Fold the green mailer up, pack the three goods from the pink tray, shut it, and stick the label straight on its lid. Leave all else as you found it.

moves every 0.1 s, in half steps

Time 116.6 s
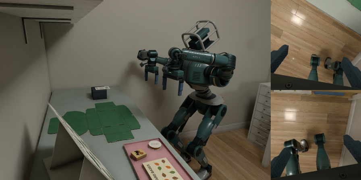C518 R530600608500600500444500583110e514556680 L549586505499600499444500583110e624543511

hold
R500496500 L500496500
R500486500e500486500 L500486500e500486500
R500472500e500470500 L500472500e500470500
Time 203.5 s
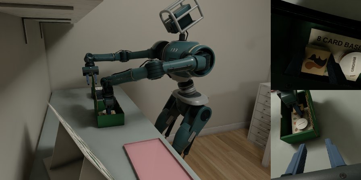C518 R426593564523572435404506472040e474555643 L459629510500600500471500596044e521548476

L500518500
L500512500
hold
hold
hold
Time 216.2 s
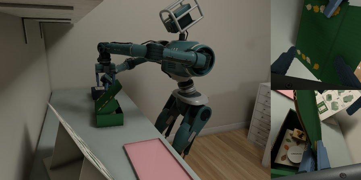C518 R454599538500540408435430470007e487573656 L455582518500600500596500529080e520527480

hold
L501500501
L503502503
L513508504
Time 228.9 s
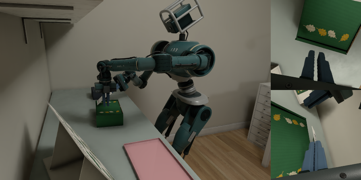C518 R462596529447536423454412490000e511609636 L459603493500600500596500529008e528538465

hold
hold
hold
hold
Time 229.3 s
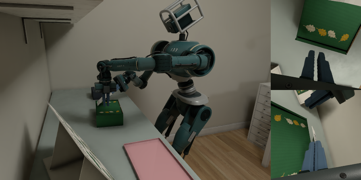C518 R462596529447536423454412490000e512609636 L458603493500600500596500529008e528538465

hold
R499500501
hold
hold
hold
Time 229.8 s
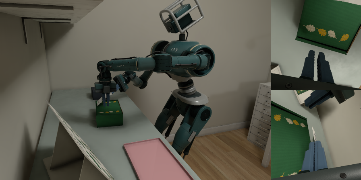C518 R462596529447536423454412490000e512609636 L458603493500600500596500529008e528538465

R507512496 L484502552500502500511
R516524493 L468506602500504500500
R518530499 L465510613500506500500e448506582
R517528503e524510507 L469512597500506500500
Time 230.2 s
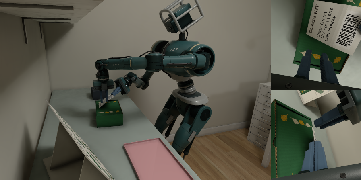C518 R465601529447536423454412491000e516610636 L452604512501600500597499526019e520539477

R517528503e521512507 L475516578500506500500
R516530504 L481520561500506500500
R514528503 L487520541500506503500
R513532502 L493524524
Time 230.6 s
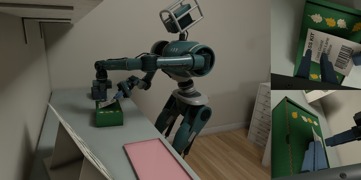C518 R468607529447536423454412491000e520612638 L449609524500600500598500521019e515542489

R510532502 L496530510500502500500
R507528501 L499534501
R503516500 L500532500
R500506500 L500526500
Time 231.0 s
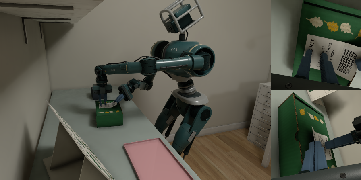C518 R469612529447536423454412491000e524613639 L448616525500600500598500521019e515547492

L500520500
R500500500501500499518 L500514500
L500514500
R497498500
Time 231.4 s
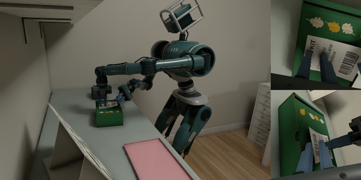C518 R470612529447536423454412490018e523613639 L448617525500600500598500521018e515548492

hold
R494496500
R496496499
R499494501
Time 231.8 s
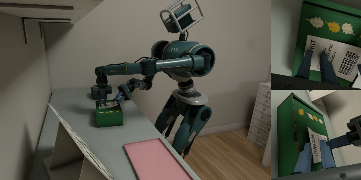C518 R469611529447536423454412490018e523613639 L448617525499600500598501521018e515548492

R507494510
R514494520
R520492528
R518490536500502497522 L503510500
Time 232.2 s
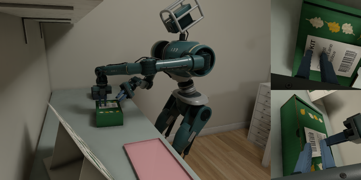C518 R473609535447537423453412490018e525612643 L448617525499600500598501521019e515548492

R505488537500514480500 L507496501e500490494
R493484535502526459500 L514482503e504478484
R490478535502530451500 L537478506
R487474538500530449500 L556488509
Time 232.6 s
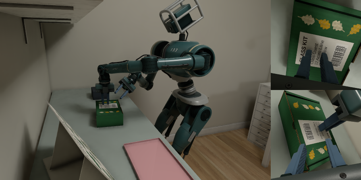C518 R471605543447553434429430501040e525613641 L454614526500600500598500521019e516544488

R483474539500530449500 L559504512
R480472542502528451520 L548510509
R478470546505528451500 L527516504
R476468549510524451500 L508518503
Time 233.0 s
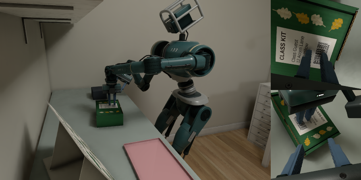C518 R467598553458573446410461517054e516612631 L463616528500600500598500521019e519544480

R470466552524512456500e398444474 L501516501
R463462556540500464500e368406509 L500512500
R454458562547494465500e358362550
R453458563544494468500e381344567 L500504500
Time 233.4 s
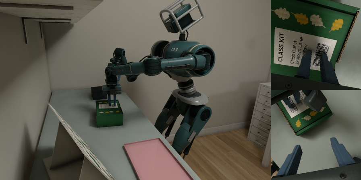C518 R458589566481594473402483510060e490593632 L463617528500600500598500521018e519544480

R468472545526498480500e436396546 L500480500
R489490517e481464515 L500452500500500500540
R500498500501498499500e499496501 L501440493500496500540
Re500498500 L506448483499490499537
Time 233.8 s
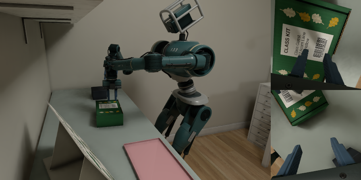C518 R455587570487597480401488508060e482579638 L463607527500600500597500523036e519540479

R499502499500500500500 L513454468500488500500
R500502500 L520456449500486500500
L528460428500486500500e540470441
L533466411501486499500
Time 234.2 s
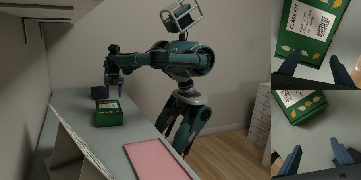C518 R455587570487597480401488508060e482579638 L468598514500600500594500533060e525534470

L541472393501486499500
L546476379500486500500
L554482363499486499500e587490423
L554488363499488499500e587492434
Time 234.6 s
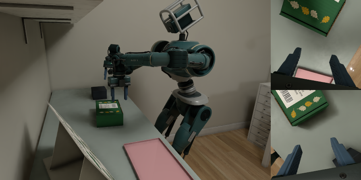C518 R455587570487597480401488508060e482579638 L479593486500600500590500543060e542531452

L533496414500492500500
L509498472
L500500500
hold
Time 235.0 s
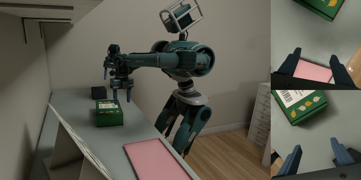C518 R455587570487597480401488508060e482579638 L481593479500600500589500545060e550531447

hold
hold
hold
L497500500
L497500500
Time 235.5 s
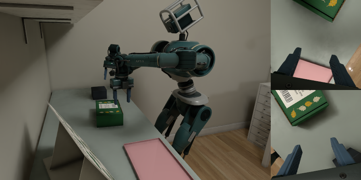C518 R455587570487597480401488508060e482579638 L481593478500600500589500545060e550531447

hold
hold
hold
hold
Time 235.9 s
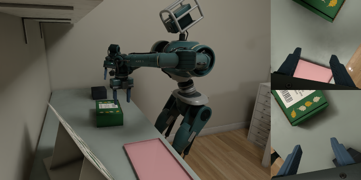C518 R455587570487597480401488508060e482579638 L481593479500600500589500545060e550531447

hold
hold
hold
hold
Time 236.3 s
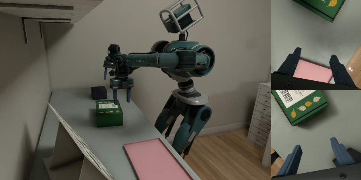C518 R455587570487597480401488508060e482579638 L481593479500600500589500545060e550531447

done
